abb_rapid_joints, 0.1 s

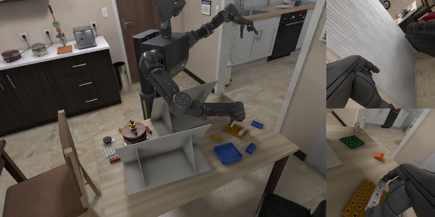R joints 62 25 -81 70 103 -59 -46, 514 -32 57, -23 2 -97, 15 99 -1, 37, tips 13 9 105, 13 80 106, 5 38 52, -8 35 47, -18 35 43. L joints 136 95 -98 128 79 -75 34, 430 372 452, 34 0 -94, -94 0 -34, 55, tips 13 6 104, 12 -86 105, 5 -36 62, -9 -34 55, -19 -34 49. Torso joints 727. Base. Camera 741 -967 817, -51 64 -57, 81 57 -8
T_ROB_R: MoveAbsJ [62.5,25.4,-81.1,69.9,103.3,-58.8,-45.7], vmax, fine, tool0;
T_ROB_R: g_MoveTo 37.2;
T_ROB_R: Set_thumb [12.7,9.1,104.8];
T_ROB_R: Set_index [13.0,80.0,106.4];
T_ROB_R: Set_middle [5.2,37.7,52.4];
T_ROB_R: Set_ring [-8.0,35.4,47.3];
T_ROB_R: Set_little [-18.4,35.4,42.5];
T_ROB_L: MoveAbsJ [136.5,95.3,-98.3,128.4,78.8,-74.7,34.4], vmax, fine, tool0;
T_ROB_L: g_MoveTo 55.0;
T_ROB_L: Set_thumb [12.9,6.5,104.2];
T_ROB_L: Set_index [12.2,-85.7,104.9];
T_ROB_L: Set_middle [5.3,-36.5,62.4];
T_ROB_L: Set_ring [-8.7,-34.1,55.5];
T_ROB_L: Set_little [-18.7,-33.9,49.0];
Set_torso [726.7];
Set_base [0.0,0.0,0.0];

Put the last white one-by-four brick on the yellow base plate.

T_ROB_R: MoveAbsJ [61.1,21.9,-80.1,62.0,106.7,-62.3,-49.2], vmax, fine, tool0;
T_ROB_R: g_MoveTo 21.7;
T_ROB_R: Set_thumb [14.5,33.1,100.6];
T_ROB_R: Set_index [13.8,57.9,107.5];
T_ROB_R: Set_ring [-8.1,35.5,47.2];
T_ROB_R: Set_little [-18.1,35.4,42.4];
T_ROB_L: g_MoveTo 55.1;
T_ROB_L: Set_thumb [12.5,7.2,104.3];
T_ROB_L: Set_index [12.2,-85.7,105.1];
T_ROB_L: Set_middle [5.3,-36.5,61.9];
T_ROB_L: Set_ring [-8.7,-34.1,55.6];
T_ROB_L: Set_little [-18.5,-33.9,49.0];
Set_base [-0.1,0.0,0.0];
